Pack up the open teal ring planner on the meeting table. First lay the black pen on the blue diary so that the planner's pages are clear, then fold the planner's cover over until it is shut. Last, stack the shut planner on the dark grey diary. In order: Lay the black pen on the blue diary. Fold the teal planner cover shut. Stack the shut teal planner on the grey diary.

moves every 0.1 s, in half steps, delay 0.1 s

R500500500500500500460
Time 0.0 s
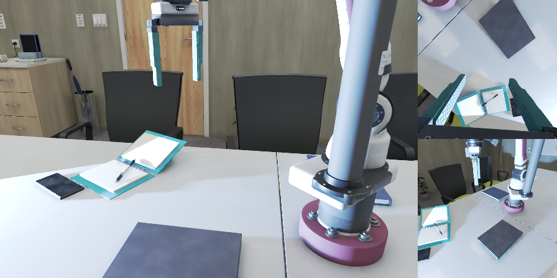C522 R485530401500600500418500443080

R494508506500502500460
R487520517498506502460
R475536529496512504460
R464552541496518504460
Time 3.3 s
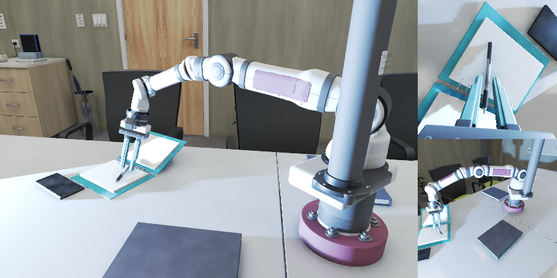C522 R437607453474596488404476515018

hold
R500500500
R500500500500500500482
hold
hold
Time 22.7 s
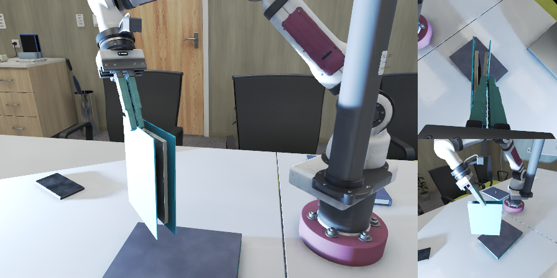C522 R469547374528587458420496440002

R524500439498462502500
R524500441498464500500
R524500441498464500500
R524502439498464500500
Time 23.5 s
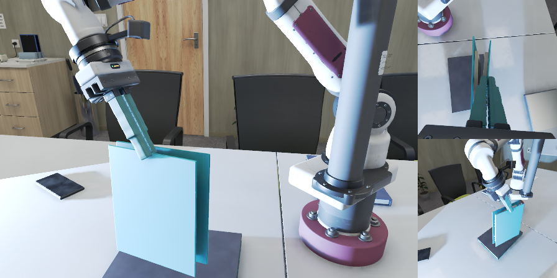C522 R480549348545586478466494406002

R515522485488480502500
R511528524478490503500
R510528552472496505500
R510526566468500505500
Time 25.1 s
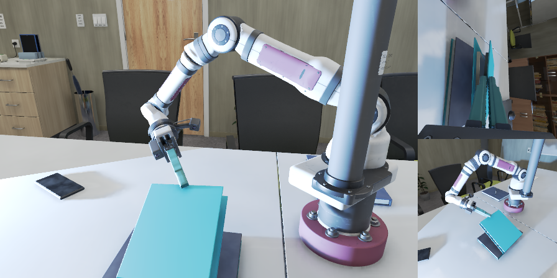C522 R489585384536536414485411457004

R502562510478498503500
R502550506484500503500
R502538504490500502500
R500526504494500500500
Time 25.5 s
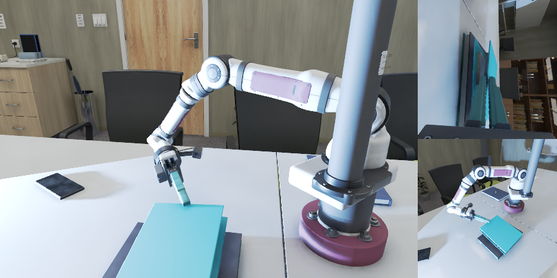C522 R489596386535522409488405472004

R500518504498498500500
R500514502500500500500
R500510502500500500500
hold
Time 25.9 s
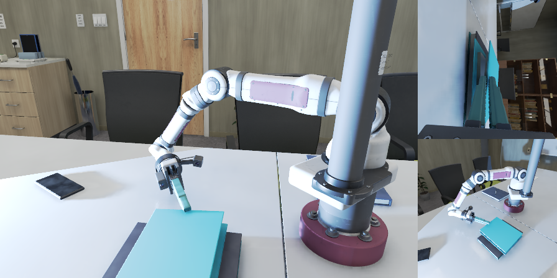C522 R489599386535519408489404476005

hold
hold
R500502500504500500510
R500502500504500500509
hold
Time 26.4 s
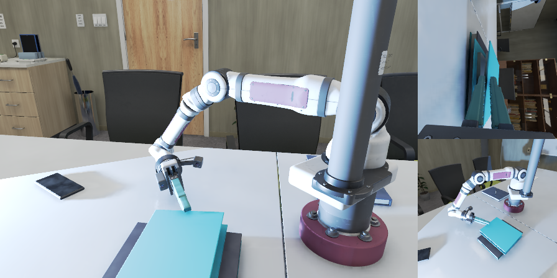C522 R489599386535520409489404475014

hold
R500496508504500498500
R503492522508500498500
R505478534510500500526
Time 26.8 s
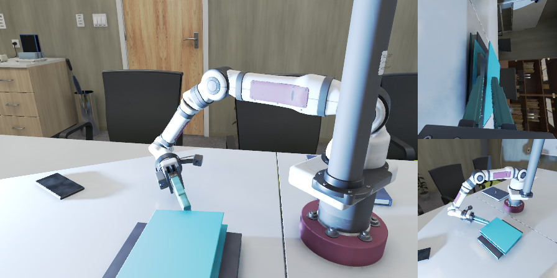C522 R489598388536522409488405472014

R507456536510500498500
R507434534510498498540
R505418530508498498540
R505410526506500498539
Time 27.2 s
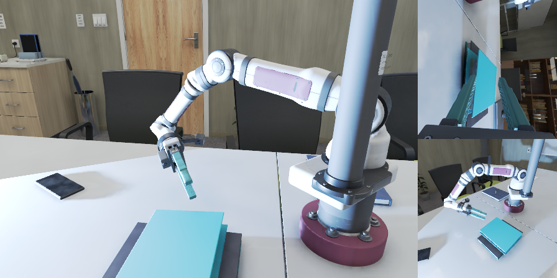C522 R491585396536529411487407465055

R505412520506500498500
R503424514
R502442508500498498500
R502464504500498500500
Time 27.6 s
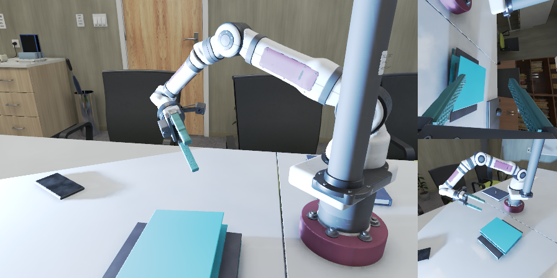C522 R491568399536532412486409461080

R500484502
R500496500
hold
hold
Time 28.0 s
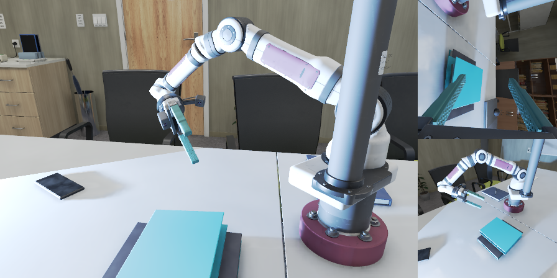C522 R491566400536532413487409461080

hold
hold
hold
hold
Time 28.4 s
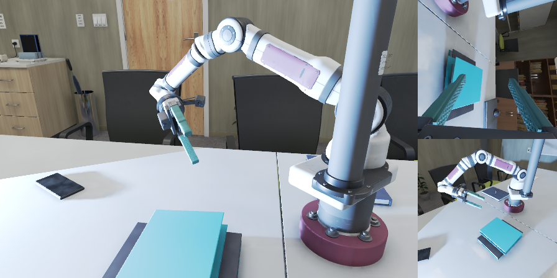C522 R491566400536532412487409461080

hold
hold
hold
hold
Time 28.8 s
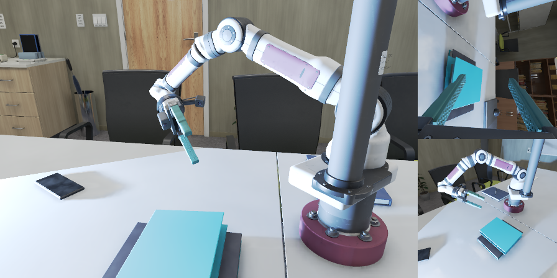C522 R491566400536532412487409461080

done
